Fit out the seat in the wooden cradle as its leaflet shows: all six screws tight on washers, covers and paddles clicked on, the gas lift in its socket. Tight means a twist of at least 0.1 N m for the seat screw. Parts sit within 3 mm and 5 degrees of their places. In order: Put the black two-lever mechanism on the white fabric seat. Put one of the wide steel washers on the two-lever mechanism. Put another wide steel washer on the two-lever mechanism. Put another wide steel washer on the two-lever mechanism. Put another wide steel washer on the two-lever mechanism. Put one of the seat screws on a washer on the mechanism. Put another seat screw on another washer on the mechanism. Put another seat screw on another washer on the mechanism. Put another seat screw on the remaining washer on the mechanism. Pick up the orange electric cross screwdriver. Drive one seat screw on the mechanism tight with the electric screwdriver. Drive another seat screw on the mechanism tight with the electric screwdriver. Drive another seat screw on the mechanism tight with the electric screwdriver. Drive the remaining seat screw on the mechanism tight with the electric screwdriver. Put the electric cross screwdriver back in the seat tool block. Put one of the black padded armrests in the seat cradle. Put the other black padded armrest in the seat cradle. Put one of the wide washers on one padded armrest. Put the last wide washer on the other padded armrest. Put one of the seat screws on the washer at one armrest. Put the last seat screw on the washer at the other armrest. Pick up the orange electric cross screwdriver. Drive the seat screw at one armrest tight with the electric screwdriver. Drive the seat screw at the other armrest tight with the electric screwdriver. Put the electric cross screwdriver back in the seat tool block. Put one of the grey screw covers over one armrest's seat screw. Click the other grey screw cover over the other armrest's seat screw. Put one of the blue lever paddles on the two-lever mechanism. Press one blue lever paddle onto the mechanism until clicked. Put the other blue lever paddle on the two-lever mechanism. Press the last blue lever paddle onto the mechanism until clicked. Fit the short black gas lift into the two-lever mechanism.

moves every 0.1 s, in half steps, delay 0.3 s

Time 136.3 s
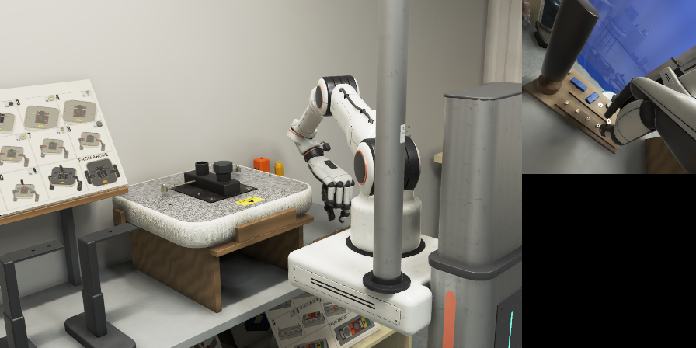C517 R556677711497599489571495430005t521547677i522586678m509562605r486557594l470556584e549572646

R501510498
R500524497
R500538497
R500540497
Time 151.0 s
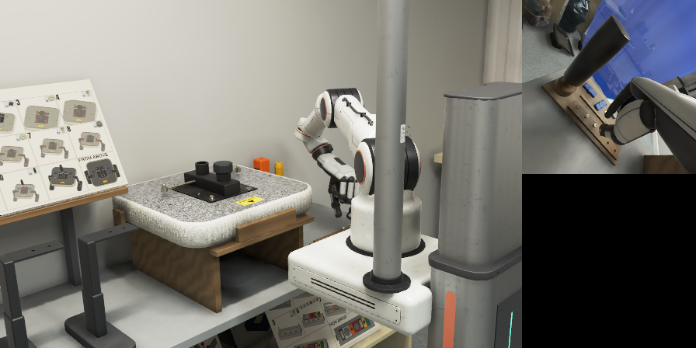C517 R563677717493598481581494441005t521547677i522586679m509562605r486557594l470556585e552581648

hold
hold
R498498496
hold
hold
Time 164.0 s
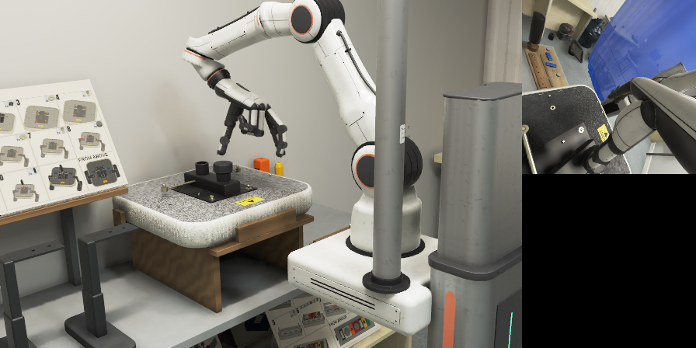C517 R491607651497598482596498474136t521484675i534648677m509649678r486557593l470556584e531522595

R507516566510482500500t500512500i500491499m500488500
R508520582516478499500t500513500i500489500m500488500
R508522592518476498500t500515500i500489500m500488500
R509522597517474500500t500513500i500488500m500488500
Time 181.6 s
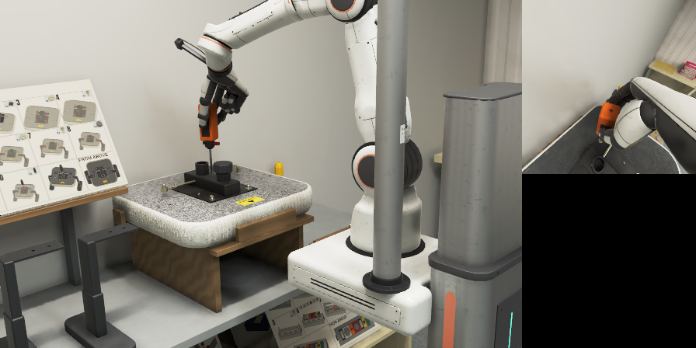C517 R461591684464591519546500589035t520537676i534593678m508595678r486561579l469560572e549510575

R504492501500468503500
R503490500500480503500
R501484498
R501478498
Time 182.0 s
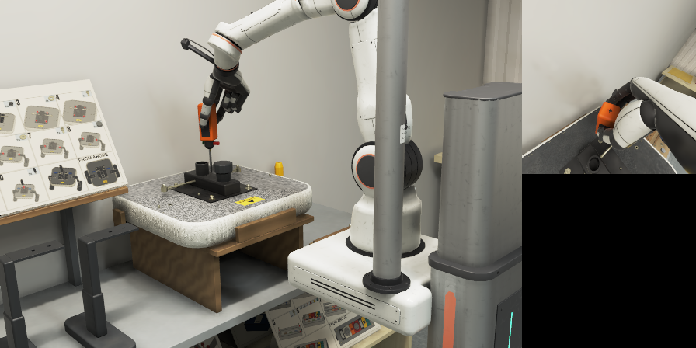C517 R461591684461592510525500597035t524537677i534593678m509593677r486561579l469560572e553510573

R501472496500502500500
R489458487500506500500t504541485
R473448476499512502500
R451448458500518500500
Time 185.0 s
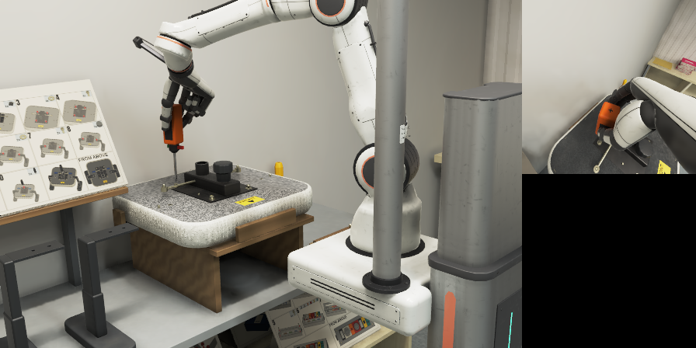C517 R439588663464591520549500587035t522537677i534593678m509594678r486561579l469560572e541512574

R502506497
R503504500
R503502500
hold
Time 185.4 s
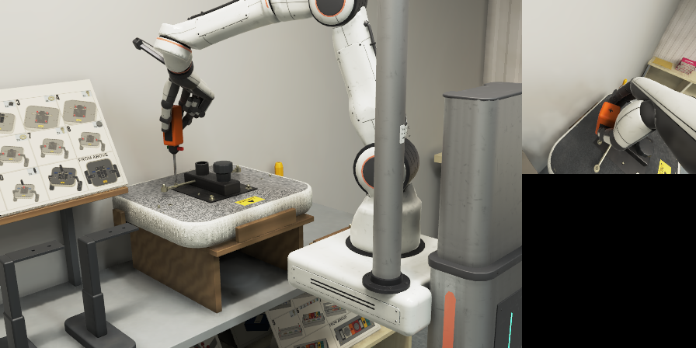C517 R438589662464591520549500587035t522537677i534593678m509594678r486561579l469560572e540512574

hold
R504502498
R503506500
R503510500
R503512500
R503514500
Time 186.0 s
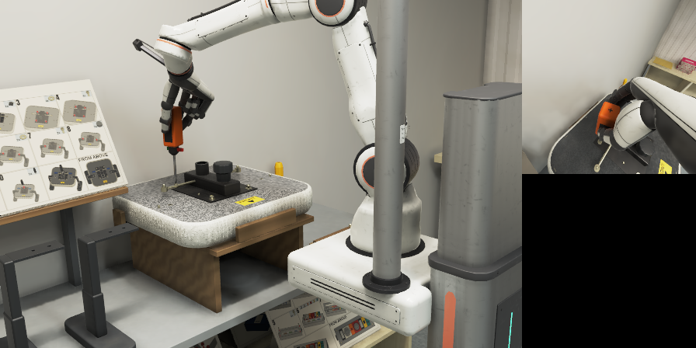C517 R438590662464591520549500587035t522537677i534593678m509594678r486561579l469560572e540512574

R503514500
hold
R503514500
hold
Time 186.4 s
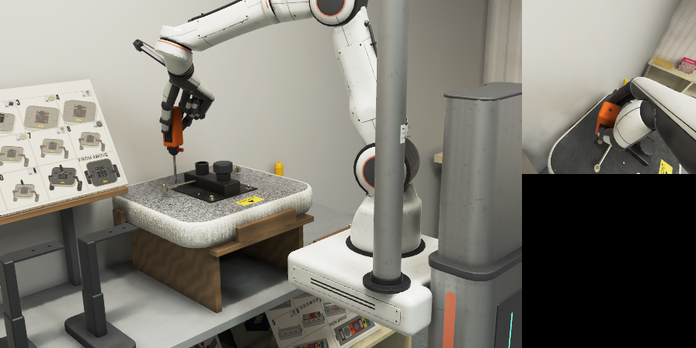C517 R438590662463591521549500587035t523537676i534593678m509594678r486561579l469560572e540512574

hold
hold
hold
R502514501
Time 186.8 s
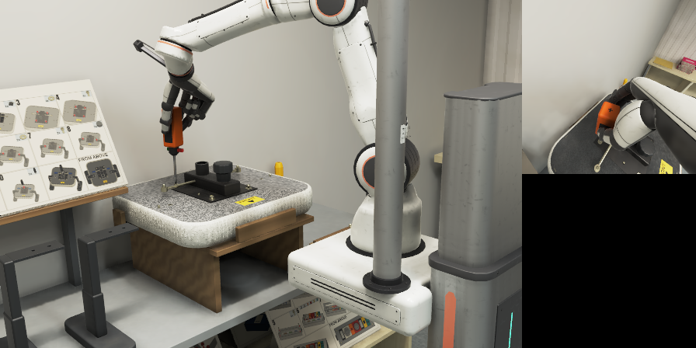C517 R438590662463591521549500587035t523537676i534593678m509594678r486561579l469560572e540512574

hold
hold
R503514500
hold
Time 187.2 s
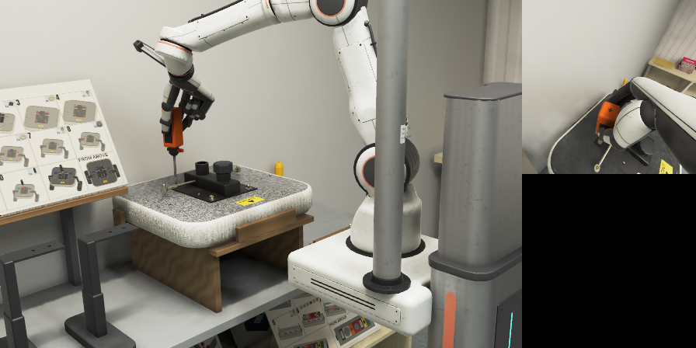C517 R438590662463591521549500587035t523537676i534593678m509594678r486561579l469560572e540512574

hold
hold
hold
hold
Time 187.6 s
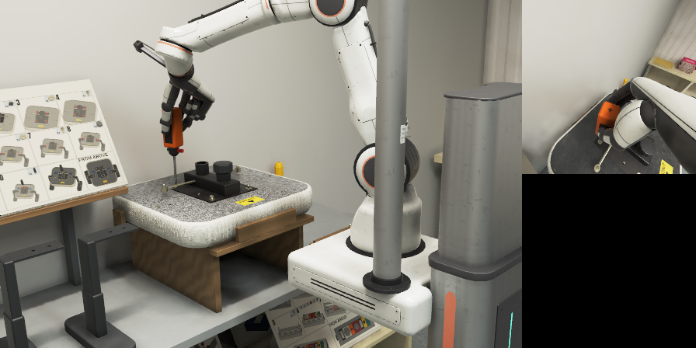C517 R438591662463591521549500587035t523537676i534593678m509594678r486561579l469560572e540512574

hold
R503514500
hold
hold
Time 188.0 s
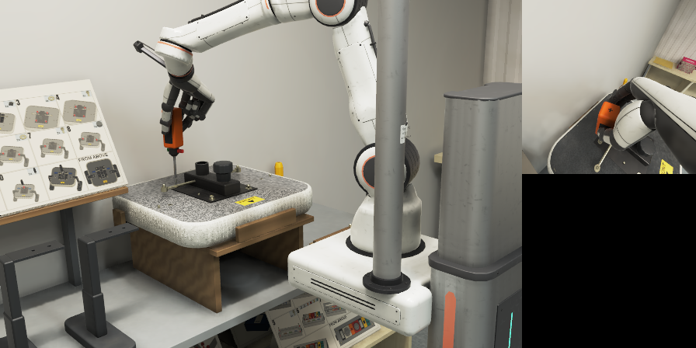C517 R438591662463591521549500587035t523537676i534593678m509594678r486561579l469560572e540512574

hold
hold
hold
R502506501
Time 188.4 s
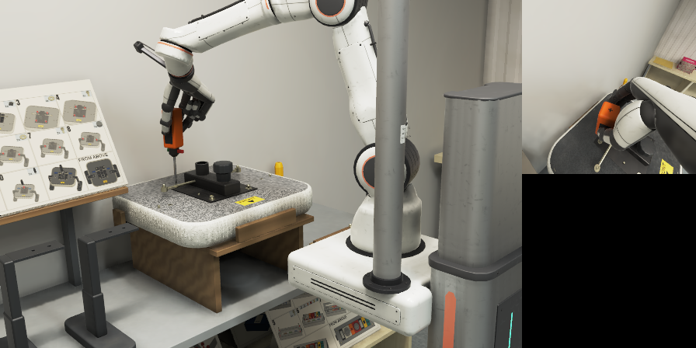C517 R438591662463591521549500587035t523537676i534593678m509594678r486561579l469560572e540512574

R502500501
hold
R503498500
hold
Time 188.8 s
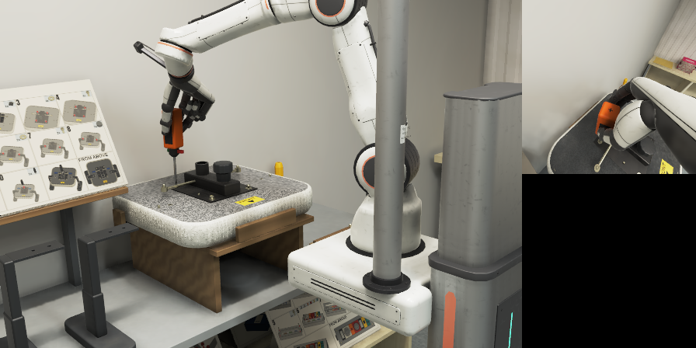C517 R438591662464591520549500587035t523537676i534593678m509594678r486561579l469560572e540512574

hold
hold
hold
R503500500
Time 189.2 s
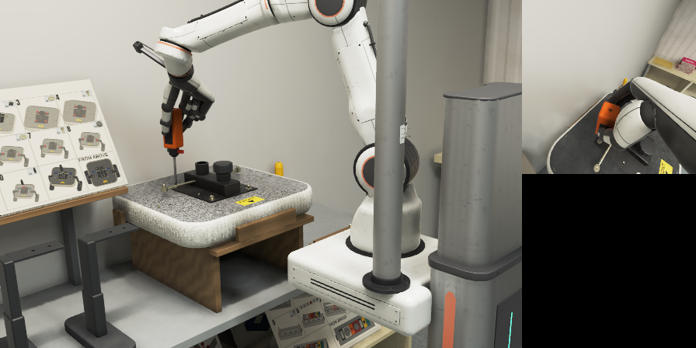C517 R438591662464591520549500587035t522537676i534593678m509594678r486561579l469560572e540512574

hold
R503502500
Rt502540486m499482492
hold
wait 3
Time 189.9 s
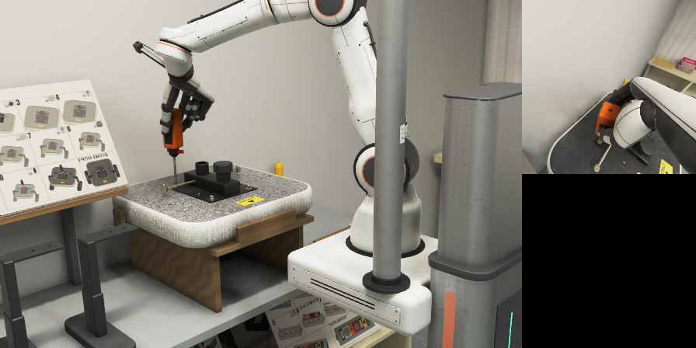C517 R438591662464591520549500587035t522537676i534593678m509594678r486561579l469560572e540512574

hold
hold
hold
hold
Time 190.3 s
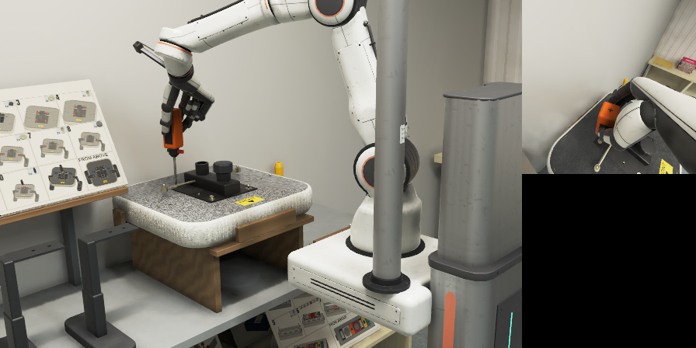C517 R438591662464591520549500587035t522537676i534593678m509594678r486561579l469560572e540512574

hold
R503502500501502498500
hold
hold
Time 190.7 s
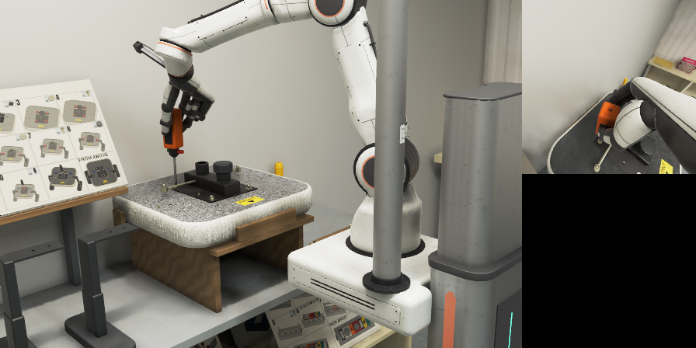C517 R438591662464591520549500587035t522537676i534593678m509594678r486561579l469560572e540512574

hold
hold
hold
hold
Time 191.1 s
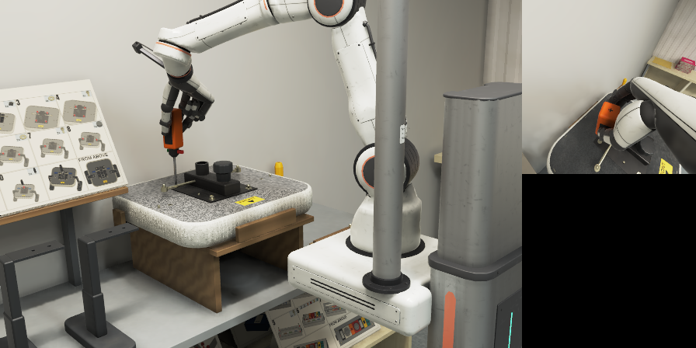C517 R438591662464591521550500587035t522537676i534593678m509594678r486561579l469560572e540513574

hold
R504500501
hold
hold
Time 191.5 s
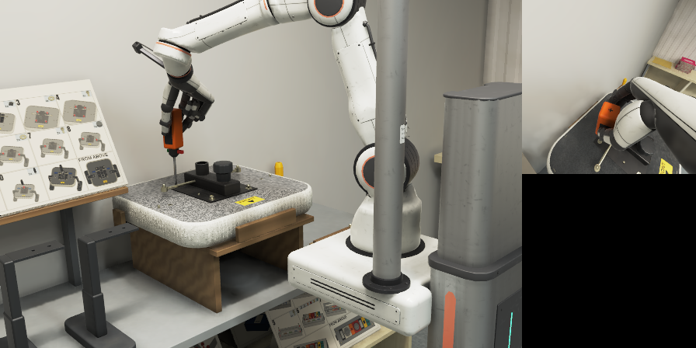C517 R438591662464591521550500587035t522537676i534593678m509594678r486561579l469560572e540513574

R502500501500502500500
hold
R504502501
R504502501
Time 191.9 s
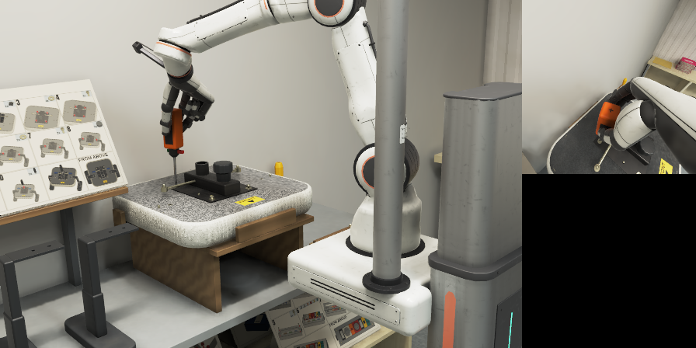C517 R438591662464591521550500587035t521537676i534593678m510595678r486561579l469560572e540513574

Rt506540486m498480492
hold
R504500501
R503496500500500500500
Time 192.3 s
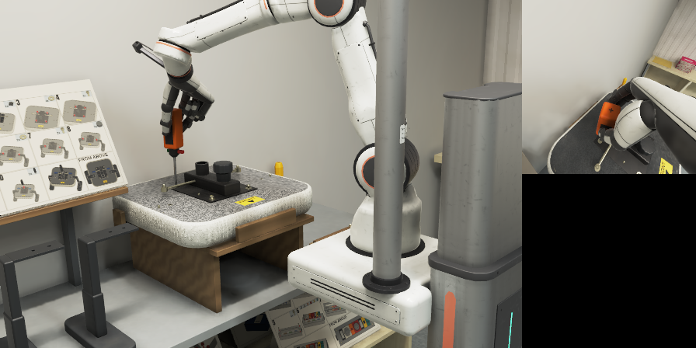C517 R438591662464591521550500587035t520538676i534593678m510595678r486561579l469560572e540513574

R504498501
Rt511539486m499478490
hold
Rt515539487m498477490
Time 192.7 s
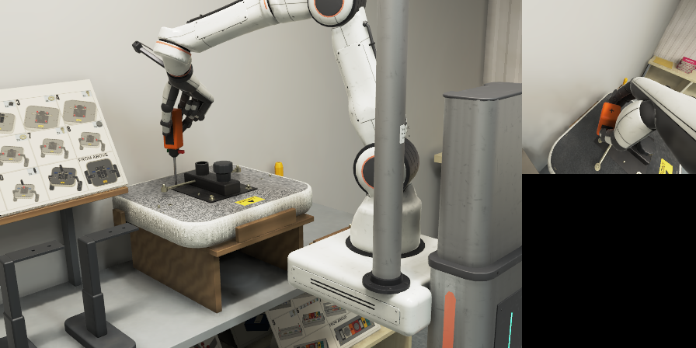C517 R438591662464591520549500587035t517538676i534593678m509596679r486561579l469560572e540512574

hold
hold
Rt517539487m498476490
R506498502501502498500
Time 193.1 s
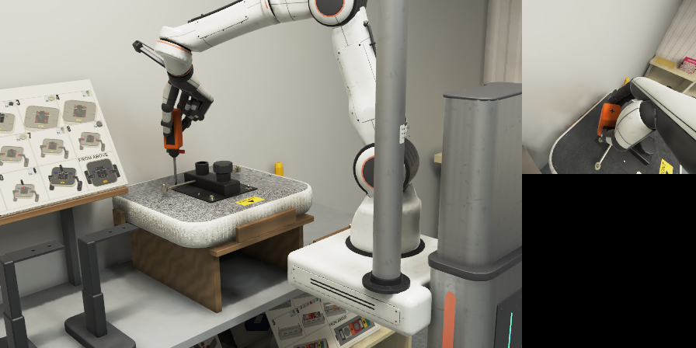C517 R438591662463591519548501588035t514538676i535592678m510597679r486561579l469560572e540512574

R508498503501488498500t518540487
R507496505502474501500
R507496505502466501500
R505492503502468501500
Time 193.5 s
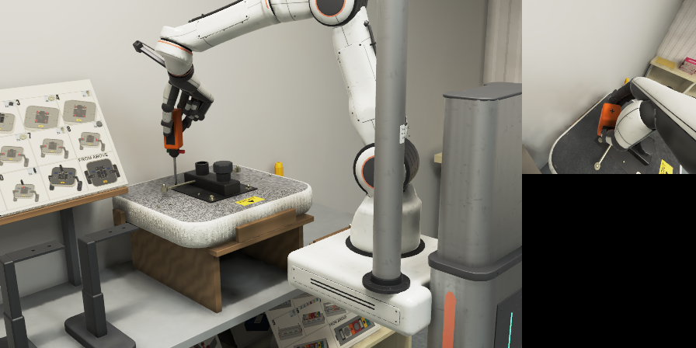C517 R438591662463591519547501588035t515538676i535592678m510597679r486561579l469560572e541512574

R503488502502482501500t511542485i496479493m499481491
R503484500
R502476497t507542485m499483493
R507470493
